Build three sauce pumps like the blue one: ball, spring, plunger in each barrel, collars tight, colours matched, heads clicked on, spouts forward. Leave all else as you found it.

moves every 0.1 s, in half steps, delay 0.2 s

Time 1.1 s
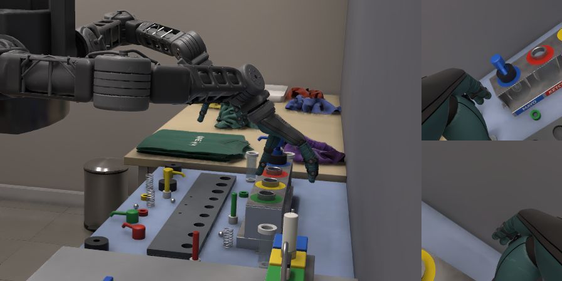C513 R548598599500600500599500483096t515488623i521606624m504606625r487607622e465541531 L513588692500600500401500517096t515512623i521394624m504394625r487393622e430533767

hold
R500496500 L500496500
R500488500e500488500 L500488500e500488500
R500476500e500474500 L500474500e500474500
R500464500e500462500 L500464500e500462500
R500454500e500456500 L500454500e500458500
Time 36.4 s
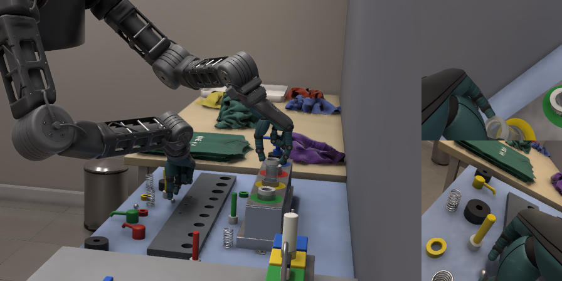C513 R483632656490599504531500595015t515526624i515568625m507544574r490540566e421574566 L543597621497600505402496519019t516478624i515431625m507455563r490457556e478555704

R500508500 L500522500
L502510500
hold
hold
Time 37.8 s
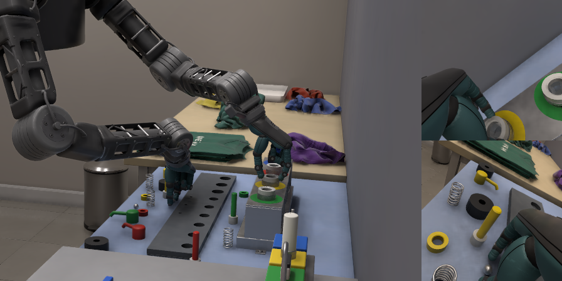C513 R483635656490599504531500595014t515527624i515568625m507544574r490540566e421574567 L543606620497600505402496519020t516478624i515431625m507455563r490457556e476556703

Rt500505500 L502504502t500501500i500499500
Rt500505500i500496500 Lt500502500i500498500
Rt500505500i500496500 L500500502t500504500i500496500
Rt500505500i500496500 L500488502t500507500i500490500m500501503r500501503
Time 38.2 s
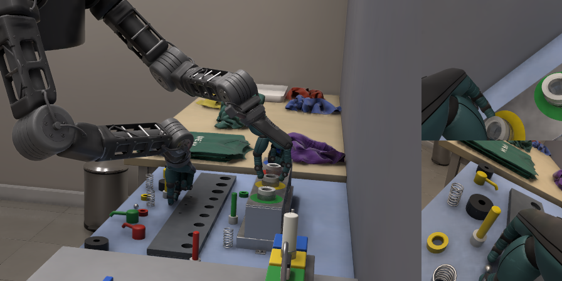C513 R483635656489599504531499595009t515531625i515564625m507544574r490540566e421574567 L544606620497600505402496519022t516480625i515430625m507455563r490457556e476556703

Rt500505500i500496500 L500476502500502500500i500492500m500501506r500502506
Rt500505500i501495500 L498470506500510500500t500503500m500500507r500503507
Rt500503499i500498499 L491472515500518500500m500500506r500501505
Rt500506498i501494498m500500499r500500499 L484474531498528500500t499499500m500500505r500500504
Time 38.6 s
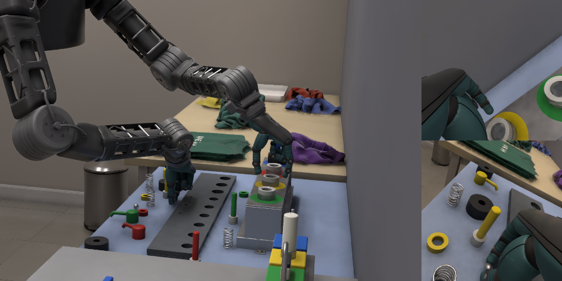C513 R483635656489599504531499595002t515535625i515561626m507544574r490540566e421574567 L543603621497600505402496520033t516486625i515421625m507456567r490459560e477556704

Rt501511496i502490496m500500497r500500497 L477476546498534500500m500500504
Rt501512496i502489497 L474478556498536500500r500500502
Ri502489496m500500497r500500497 L472478558498536500500
R500494500m500500497r500500497 L471478562498536500500
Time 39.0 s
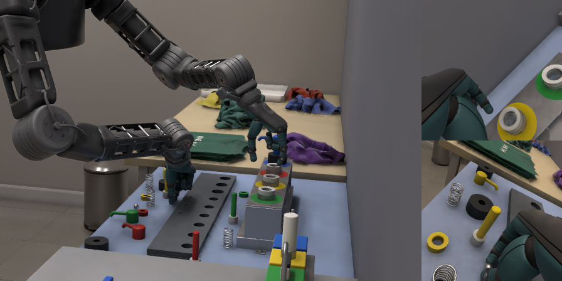C513 R483635656489599505531499595000t515537624i516560625m507544572r490540563e421574567 L539597630499600504410497543032t515486625i515421625m507456574r490460566e476557720

R502486498500502500500m500500497 L469482564498536500500
R508472495500508500500m500500497r500500497 L469484564498536500500e488478587
R517460489500514500500 L469484564498536500500
R536450479500522500500i501489497m500500497r500501497 L471484564498534502500
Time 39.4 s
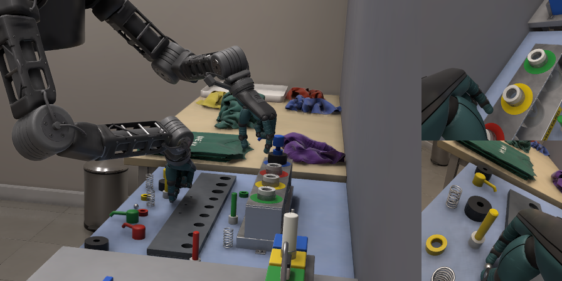C513 R483633656489599505532499595000t515537624i516560625m507544568r490540560e421574567 L533593642501600503422499563032t515486625i515421625m507456574r490460566e474555735

R554446470500528500500 L471488562498534502500
R569446461500530500500m500500497 L472490558498536502500
R575446455498530500500r500501499 L474492556498536502500
R580448454498530500500 L481496547498532502500
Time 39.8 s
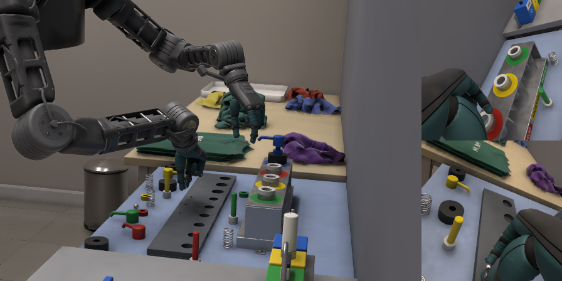C513 R492622651490599507548499588000t515537624i516560625m507544565r490541557e421573565 L527590655501600501441500581032t515486625i515421625m507456574r490460566e471549752

R582452452500530500500 L485500535500526500500
R584456450500530500500 L490506523500520500500
R584458450500532500500 L493506514500514502500
R584460452500532500500 L498506506500508502500
